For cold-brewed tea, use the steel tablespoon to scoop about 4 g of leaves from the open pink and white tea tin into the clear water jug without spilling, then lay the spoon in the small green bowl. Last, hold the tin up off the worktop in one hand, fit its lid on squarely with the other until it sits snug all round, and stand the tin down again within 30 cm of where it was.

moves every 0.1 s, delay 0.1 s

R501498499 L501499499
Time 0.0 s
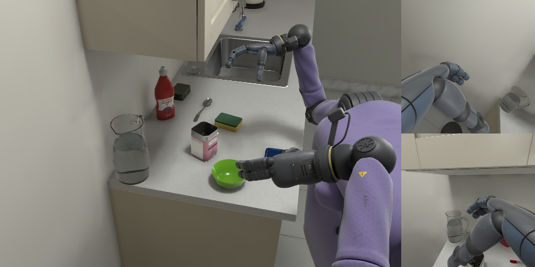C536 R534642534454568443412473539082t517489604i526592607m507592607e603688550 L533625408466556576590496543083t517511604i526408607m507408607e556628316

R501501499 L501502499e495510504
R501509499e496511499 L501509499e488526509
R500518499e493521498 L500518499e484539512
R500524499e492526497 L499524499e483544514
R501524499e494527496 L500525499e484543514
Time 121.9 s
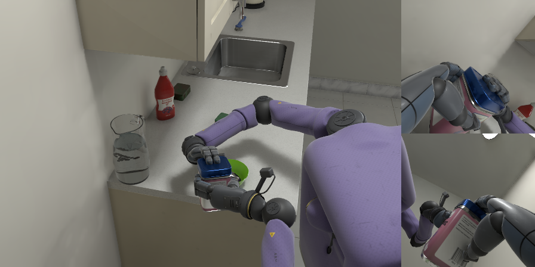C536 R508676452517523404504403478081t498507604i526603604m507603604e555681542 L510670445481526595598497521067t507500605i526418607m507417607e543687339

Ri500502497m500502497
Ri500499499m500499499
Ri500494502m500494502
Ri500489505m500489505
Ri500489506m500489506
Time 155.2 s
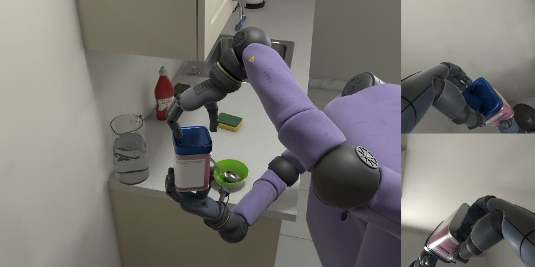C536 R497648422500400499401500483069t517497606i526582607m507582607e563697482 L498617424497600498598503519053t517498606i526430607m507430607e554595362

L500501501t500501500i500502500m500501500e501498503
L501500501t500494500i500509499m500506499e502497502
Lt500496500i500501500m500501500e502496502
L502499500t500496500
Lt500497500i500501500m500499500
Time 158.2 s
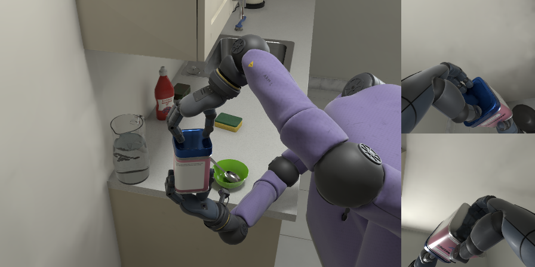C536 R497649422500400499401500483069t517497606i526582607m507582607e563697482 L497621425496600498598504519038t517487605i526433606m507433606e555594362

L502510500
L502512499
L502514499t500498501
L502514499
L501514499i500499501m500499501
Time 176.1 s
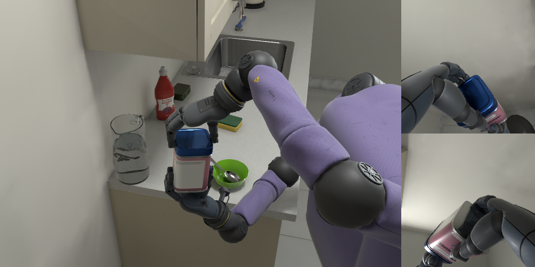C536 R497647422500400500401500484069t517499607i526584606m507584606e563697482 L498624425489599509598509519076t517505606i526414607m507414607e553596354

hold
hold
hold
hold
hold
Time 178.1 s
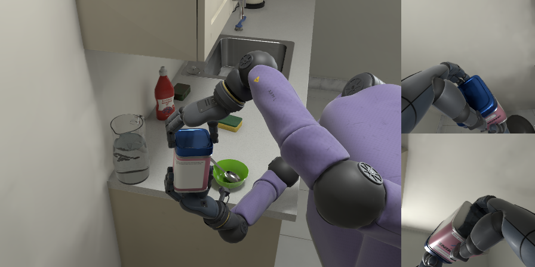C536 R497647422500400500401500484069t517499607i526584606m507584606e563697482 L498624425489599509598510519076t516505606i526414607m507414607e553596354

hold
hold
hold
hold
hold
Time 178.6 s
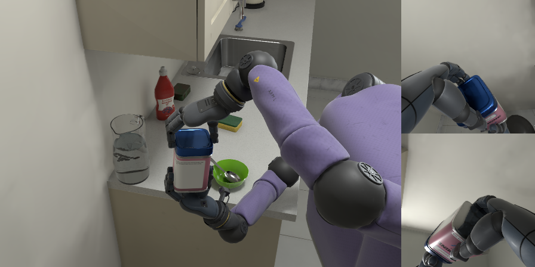C536 R497647422500400500401500484069t517499607i526584606m507584606e563697482 L498624425489599509598510519076t516505606i526414607m507414607e553596354

hold
hold
hold
hold
hold
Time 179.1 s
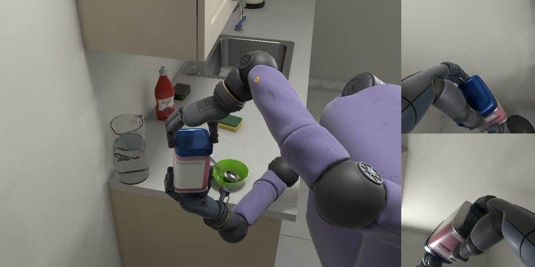C536 R497647422500400500401500484069t517499607i526584606m507584606e563697482 L498624425489599509598510519076t516505606i526414607m507414607e553596354

hold
hold
hold
hold
hold
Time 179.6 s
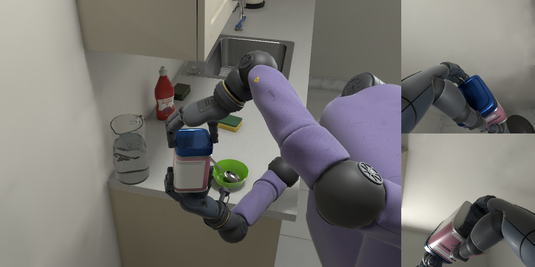C536 R497647422500400500401500484069t517499607i526584606m507584606e563697482 L498624425489599509598510519076t516505606i526414607m507414607e553596354

hold
hold
hold
hold
hold
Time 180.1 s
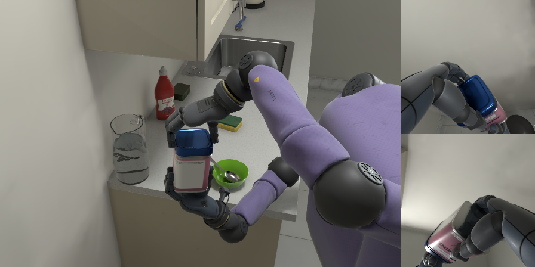C536 R497647422500400500401500484069t517499607i526584606m507584606e563697482 L498624425489599509598510519076t516505606i526414607m507414607e553596354

hold
hold
hold
hold
hold
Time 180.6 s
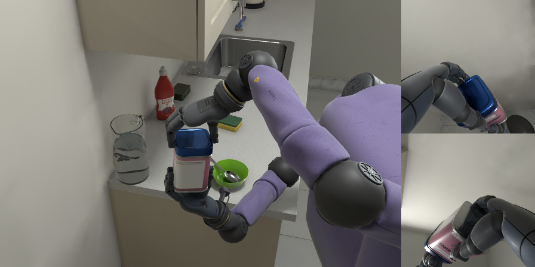C536 R497647422500400500401500484069t517499607i526584606m507584606e563697482 L498624425489599509598510519076t516505606i526414607m507414607e553596354

hold
hold
hold
hold
Lt502466501i500526499
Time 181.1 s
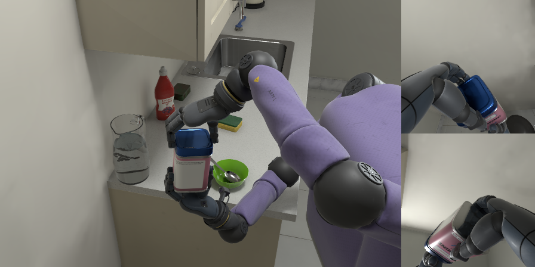C536 R497647422500400500401500484069t517499607i526584606m507584606e563697482 L498624425488599509598510519076t516505606i526414607m507414607e553596354

hold
hold
hold
hold
hold
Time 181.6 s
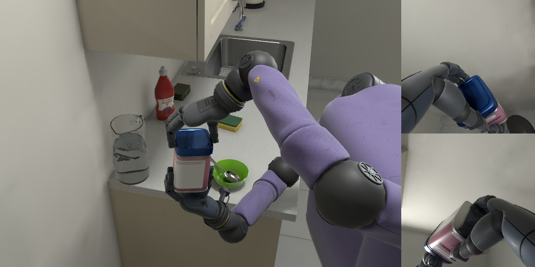C536 R497647422500400500401500484069t517499607i526584606m507584606e563697482 L497624425488599509598510519076t517506606i526414607m507414607e553596354

hold
hold
hold
hold
hold
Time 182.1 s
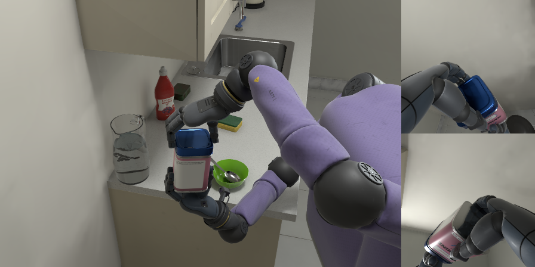C536 R497647422500400500401500484069t517499607i526584606m507584606e563697482 L497624425488599509598510519076t517506606i526414607m507414607e553596354

hold
hold
hold
hold
hold
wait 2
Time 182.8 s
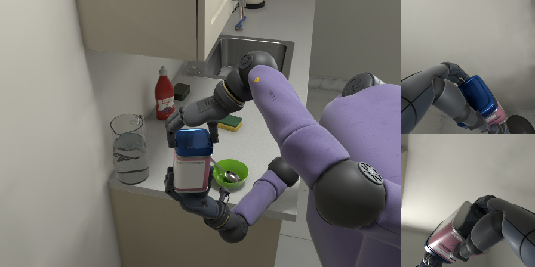C536 R497647422500400500401500484069t517499607i526584606m507584606e563697482 L497624425488599509598510519076t517506606i526414607m507414607e553596354

hold
hold
hold
hold
hold
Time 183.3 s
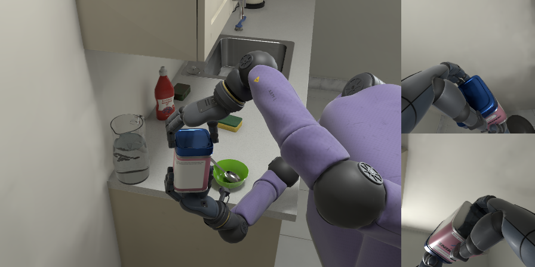C536 R497647422500400500401500484069t517499607i526584606m507584606e563697482 L497624425488599509598510519076t517506606i526414607m507414607e553596354

hold
hold
hold
hold
hold
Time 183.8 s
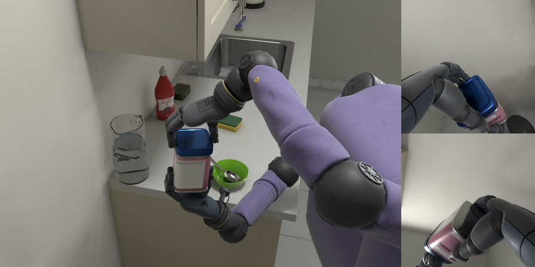C536 R497647422500400500401500484069t517499607i526584606m507584606e563697482 L497624425488599509598510519076t517506606i526414607m507414607e553596354

hold
hold
hold
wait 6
Ri500472497
Rt501516502i500483499m500492500
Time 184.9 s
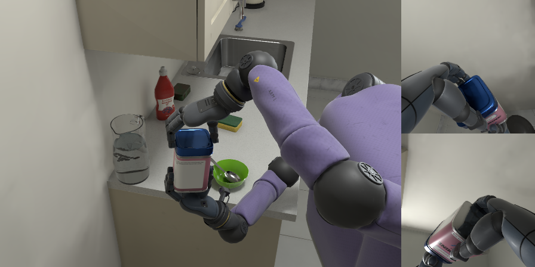C536 R497647422500400500401500484069t517499607i526584606m507584606e563697482 L497624425488599509598510519076t517506606i526414607m507414607e553596354

Rt499494498i500504499m500507498
Rt499483494i500516496m500515496
Rt499481492i500517495m500516495
Rt500485493i500512496m500512496
Rt501494497i500504498m500504498
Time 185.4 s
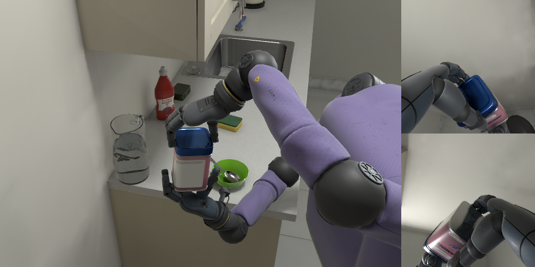C536 R497648422500400500401500484082t516481600i526600602m507600602e563697482 L497624425488599509598510519076t517506606i526414607m507414607e553596354

hold
hold
hold
hold
hold
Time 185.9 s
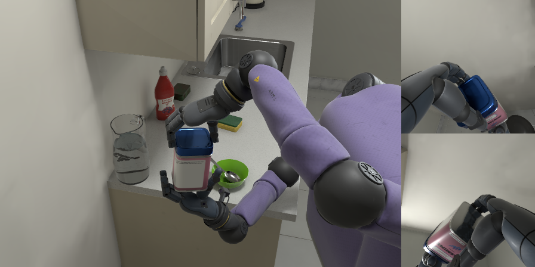C536 R497648422500400500401500484082t517480599i526601601m507601601e563697482 L498624425488599509598510519076t517506606i526414607m507414607e553596354

hold
R501500501502499501500
R500503502504499503500 L502499500
R499507504507498505500 L501501501501499500500t501466501
R499510507510497506500 L501502501501498500500
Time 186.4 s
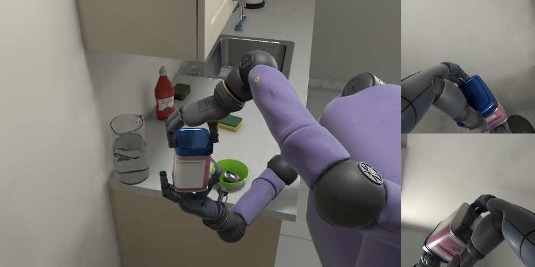C536 R497649422503400496402498482082t517480599i526601601m507601601e562696484 L498624425488599509598510519076t517506606i526414607m507414607e553596354

R498512509513497506500 L501503502501497499500
R498511511516497507500 L502504502500497499500
R498511512517497506500 L501505502500497499500
R499510513517498504500 L501504502501497499500
R499508513518498503500 L501505502501497499500
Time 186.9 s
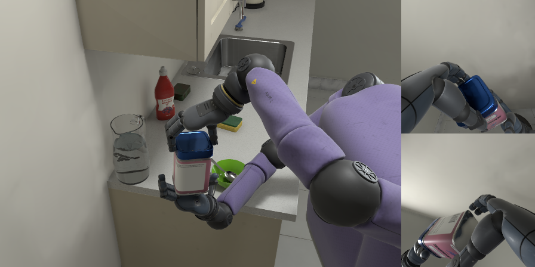C536 R495656427515406469403493475082t517480599i526601601m507601601e559692497 L497627426490599510597508525076t517506606i526414607m507414607e553597356

R499507512518498503500 L501506503501497499500
R499506512518498504500 L501508503501497499500
R499507512518498504500 L501508503501498499500
R499506512517498505500 L501509503500498499500
R499505511517498505500 L501511504500497499500e499503507
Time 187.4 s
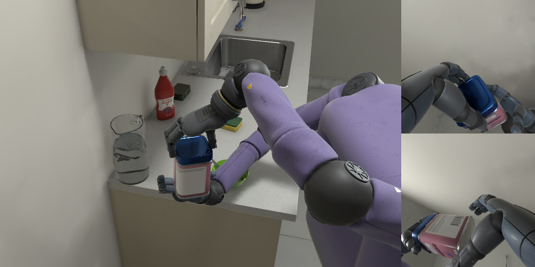C536 R494662433522422441405496470082t517480599i526601601m507601601e557684514 L497632428491599511595505529076t517506606i526414607m507414607e551600358

R499504511517499505500 L501512504501497499500
R499504511518499505500 L501512504501498499500
R499504510518498504500 L500512504501498499500
R499504510518498505500 L500513504500498499500
R500504509517498505500 L500514505500498500500
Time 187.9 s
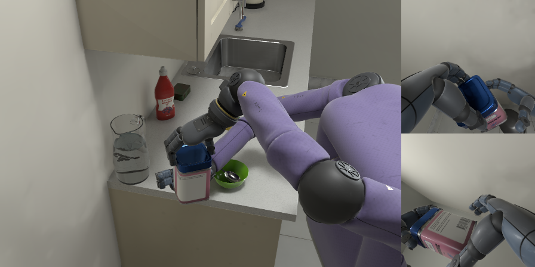C536 R493666439530448420406498466082t517480599i526601601m507601601e556673526 L496640431493599512594503534076t517506606i526414607m507414607e550602361

R500504507517499505500 L501514505501498500500
R500503506517499506500 L501514505
R500503505517499506500 L501515505500499499500
R500503505517499506500 L500515505500498499500e494519509
R501503504517498506500 L500514505e495517507
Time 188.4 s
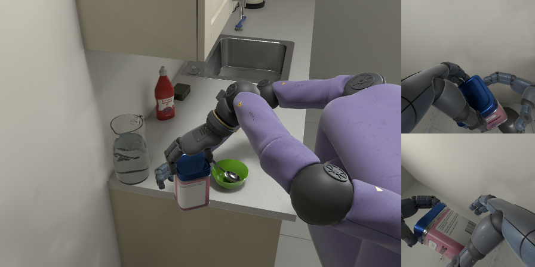C536 R492670443536479409407499463082t517480599i526601601m507601601e555661533 L496649434494599512593501537076t517506606i526414607m507414607e548607365

R501503503518499506500 L500514504501499500500
R502501502518499507500 L501512504
R503500501517499507500 L501511504500499500500
R503500499516499506500 L501510504
R502500499515500506500 L501508503
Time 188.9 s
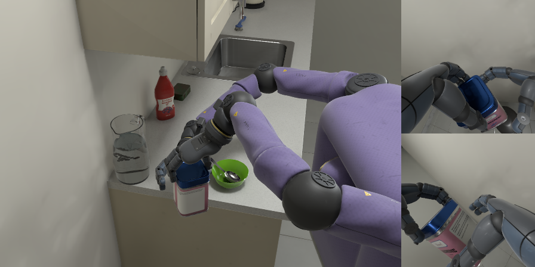C536 R492673445538513409408500461082t517480599i526601601m507601601e554649537 L495657437494599512592501539076t517506606i526414607m507414607e547614368

R502499499513500505500 L501507501e498510502
R502499499509500504500 L501504500e497513502
R502499498505499502500 L501501500e498510502
R501499498503500501500
hold
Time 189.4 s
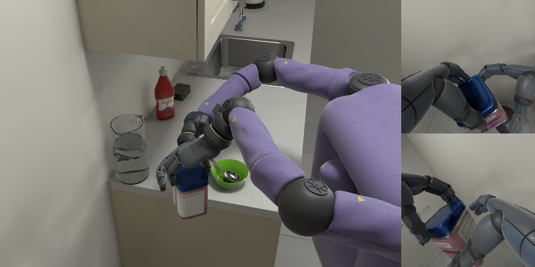C536 R492673445537531413408500461082t517480599i526601601m507601601e553641537 L495660439494599512592501539076t517506606i526414607m507414607e546618370

R502499499500500500500
Lt500467501
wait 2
R502498498
R502498497 L501498498
R502498497
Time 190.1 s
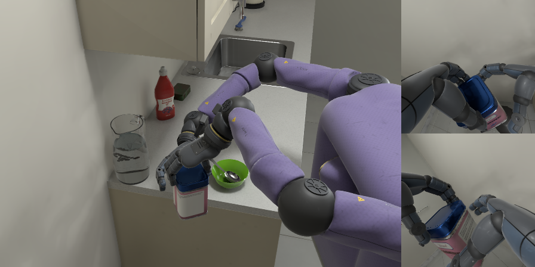C536 R492674445537531413408500461082t517480599i526601601m507601601e553640537 L495660439494599512592501539076t516506606i526414607m507414607e546618370

hold
hold
R503499497501500500500t500504502i500496503m500496503
R504501494502501501500t500506503
R505502491503502501500i500495503m500495503
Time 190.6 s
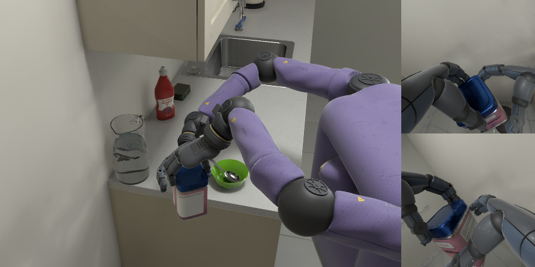C536 R493674444537532413408501461082t517481600i526599603m507599603e553640537 L495660439494599512592501539076t516506606i526414607m507414607e546619369

R505503489503502501500t500502501
R505502489502501501500t500501501
R505502491t500499499i500498500e495496495
R504501493t500507502i500493502m500496501
R503499495t500501500i500500501m500500501
